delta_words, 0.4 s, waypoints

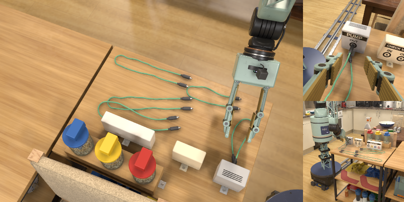R 252 954 352, -18 65 -74, -97 0 24, 56. Base. Camera 1795, -3 90 44, 100 3 0

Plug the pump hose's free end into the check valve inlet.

R left 6 down 8 away 37 ccw 11 open 1 B500500500
